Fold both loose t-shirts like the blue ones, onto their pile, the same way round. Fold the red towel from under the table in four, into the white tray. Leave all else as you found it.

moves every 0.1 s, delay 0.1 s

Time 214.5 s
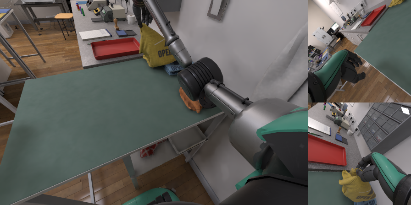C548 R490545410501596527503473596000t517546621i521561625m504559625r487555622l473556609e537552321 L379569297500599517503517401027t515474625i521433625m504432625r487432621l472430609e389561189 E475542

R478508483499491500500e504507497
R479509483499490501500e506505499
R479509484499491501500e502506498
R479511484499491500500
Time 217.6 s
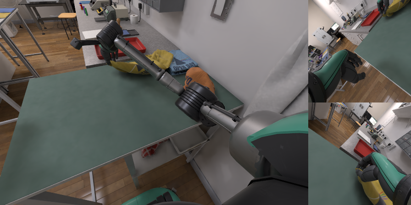C549 R461577386492598520463479591000t517546621i520561625m504558625r487554622l473556609e542566312 L383569305501599517496517402027t515474625i521433625m504432625r487432621l472430609e387561197 E479543

E556510
hold
hold
hold
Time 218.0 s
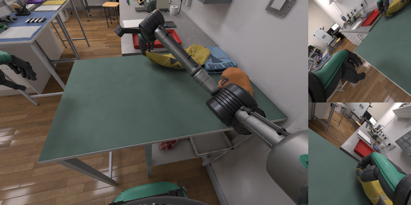C551 R495577392497598521483479596000t517546621i520561625m504558625r487554622l473556609e558566303 L402568329504599517476517405027t515474625i521433625m504432625r487432621l472430609e382560223 E491545

hold
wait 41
R499498499
R496487498500499500500
R493475497500497500500
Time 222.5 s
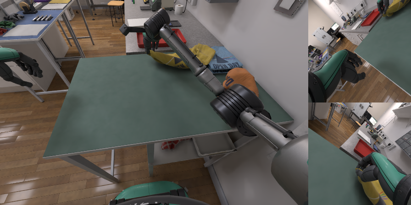C552 R497576392497598521485479597000t517546621i520561625m504558625r487554622l473556609e559565302 L403568331505599516474517405027t515474625i521433625m504432625r487432621l472430609e382560225 E492545

R492469496500497500500
R492470495500497500500
R492470495500497500500
R493469496500497500500
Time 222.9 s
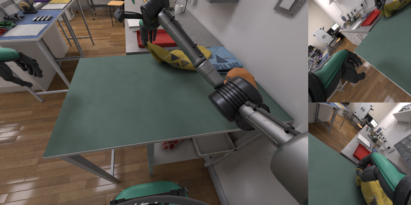C552 R494565390496598521481479596000t517546621i520561625m504558625r487554622l473556609e557561304 L403568331505599516474517405027t515474625i521433625m504432625r487432621l472430609e382560226 E492545

R492469496500497500500
R490472495500497500500 L500499499
R483486494500495500500 L497499495
R474501492500493500500 L494500491
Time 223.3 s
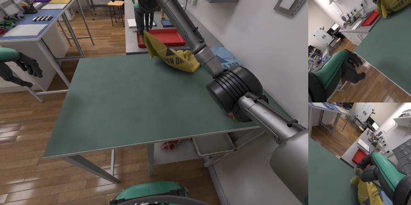C552 R490552388495598521476479595000t517546621i520561625m504558625r487554622l473556609e554554307 L403568331505599517474517405027t515474625i521433625m504432625r487432621l472430609e382560225 E492545

R470508491500493500500 L493500490
R470508490500493500500 L493500490
R471508490500493500500e489499498 L493500490
R470509491500493500500e489499498 L493500490
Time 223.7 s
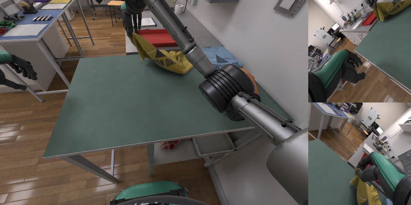C552 R477554384493598520465479591000t518546621i520561625m504558625r487554622l473556609e547554306 L400568327505598517474517405027t515474625i521433625m504432625r487432621l472430609e383562221 E492545

R470508491500492501500 L493499490
R471510491500492501500e490498499 L493500491
R475515492500494500500e496498499 L496499494
R481522493500495500500e498503498
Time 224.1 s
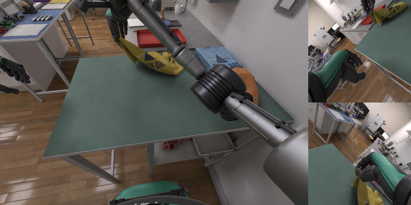C552 R465558381491598519456479587000t518546621i520561625m504558625r487554622l473556609e543553305 L398568323505598517474517405027t515474625i521433625m504432625r487432621l472430609e384564219 E492545

R484525493500495500500e498507497
R484525494500495501500e500504499
R483526494500496501500e500502500
R483526493500496500500e499500500
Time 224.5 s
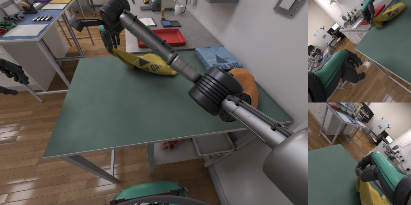C552 R457569378489598518450479584000t518546621i520561625m504558625r487554622l473556609e542554305 L397568323505599517474517405027t515474625i521433625m504432625r487432621l472430609e384564218 E492545

R483526493500495500500e497500499
R483525494500495500500e497498500 L500500500
R483525494500495501500e496495501
R484523494500496501500e496494501
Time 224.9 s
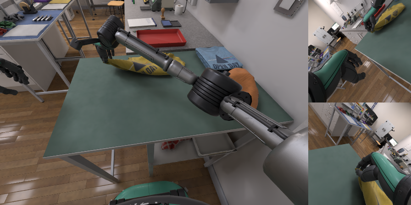C552 R448582375488598517443479580000t518546621i520561625m504558625r487554622l473556609e540553305 L397568323505599516474517405027t515474625i521433625m504432625r487432621l472430609e384564218 E492545

R490514496e497496500
R497505498500499500500
hold
hold
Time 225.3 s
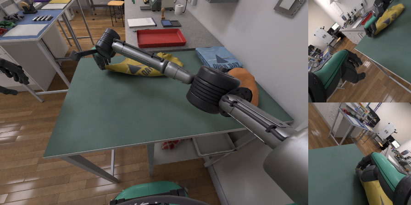C552 R444587373487598517441479578000t518546621i520561625m504558625r487554622l473556609e540552305 L397568323505599516474517405027t515474625i521433625m504432625r487432621l472430609e384564218 E492545

hold
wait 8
R499502500
R498504499t500513494i500486495m501495498r500501500l500502500e499497501
R498502499t498495501i500497499m500503500r500508500l499509500e500494502
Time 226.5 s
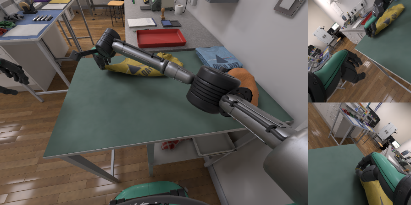C552 R444587373487598517441479578000t518546621i520561625m504558625r487554622l473556609e539552305 L397568323505599516474517405027t515474625i521433625m504432625r487432621l472430609e384564218 E492545

R499497499t497488503i500499500r500507500l500506500e501494502
R500490497t497481503i500506500m500509500r500507499l500509500e502494502
R502483496t498479502i500513501m500512501r500508499l500511500e504493503
R503481496t499487500i500510500r500509500l500509500e505493504
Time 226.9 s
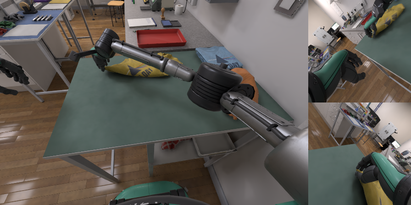C552 R444586373487598517441479578012t515535624i521561625m504562625r487561622l472564609e540550305 L397568323505599516474517405027t515474625i521433625m504432625r487432621l472430609e384564218 E492545

R506482497t500499500i501500500m500499500r500503500l500501500
R521486499500502500500t500499500i500501500m500501500r500505500l500503500
R536490500500504500500t500496500i500504500m500504500r500506500l500505500
R544494501500505500500t500495500
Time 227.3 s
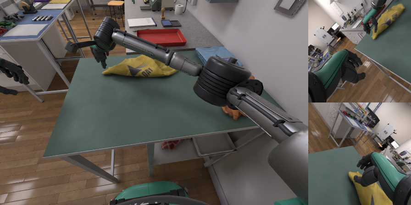C552 R448579371487598517442479579029t515524624i521569626m504568625r487569621l472571610e546548307 L397568323505599516474517405027t515474625i521433625m504432625r487432621l472430609e385564218 E492545

R545494501499505500500
R545494501499505500500
R544493500500505499500e538499498
R544493500500505499500e537497496
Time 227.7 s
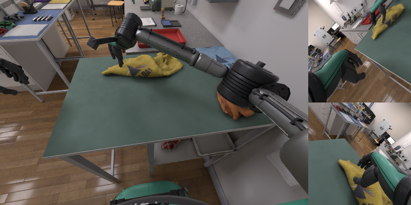C552 R467576372488598518448478583039t515520624i521574625m504574626r487574621l472576610e562551308 L397568323505599517474517405027t515474625i521433625m504432625r487432621l472430609e384564218 E492545

R545493501499505500500e536498494
R545494501499505500500
R544494501499505500500
R544493501499505500500
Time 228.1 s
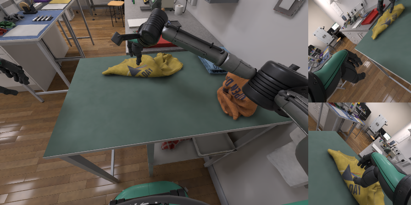C551 R487573372490598519455478586039t515520624i521574625m504574626r487574621l472576610e578550305 L397568323505599516474517405027t515474625i521433625m504432625r487432621l472430609e384564218 E492545

R544493502500504499500
R545497504
R546501506499499499500e532495484
R548502507498498500500e531493483
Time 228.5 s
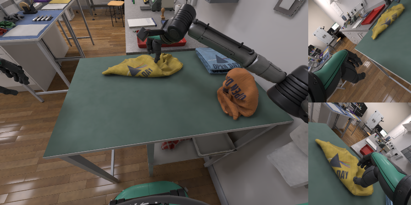C551 R509571374492598519459479589039t515520624i521574625m504574626r487574621l472576610e596549298 L397568323505599517474517405027t515474625i521433625m504432625r487432621l472430609e384564218 E492545

R548502508499498500500e529494482
R547502508499498499500
R547502507499498499500
R547502507499498500500
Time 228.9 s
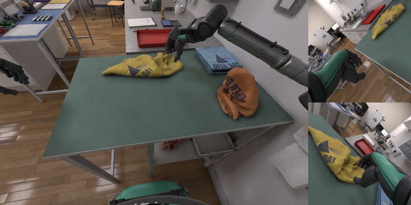C552 R530572377492598517456481588039t515520624i521574625m504574626r487574621l472576610e608546290 L397568323505599516474517405027t515474625i521433625m504432625r487432621l472430609e384564218 E492545

R547502508499498500500
R553501509499498500500
R554502507499498500500
R541501503
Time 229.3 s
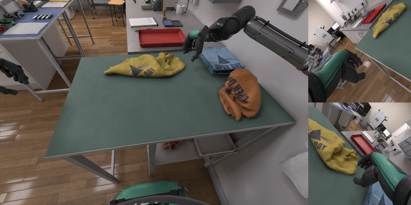C552 R547572380492598516453482586039t515520624i521574625m504574626r487574621l472576610e616545284 L398569322506598516474517405027t515474625i521433625m504432625r487432621l472430609e387564218 E492545

R497500495501501502500 B500500500
B500500500
R497500496
hold
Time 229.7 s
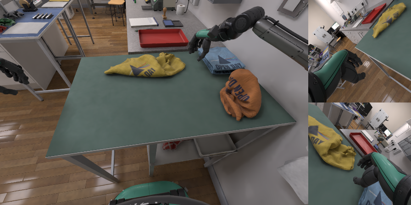C552 R552573381492599515452483586039t515520624i521574625m504574626r487574621l472576610e617545283 L398569322506598516474517405027t515474625i521433625m504432625r487432621l472430609e388564218 E492545

R504502498500500501500
R510502502 B500501500
R506502502
R503501500
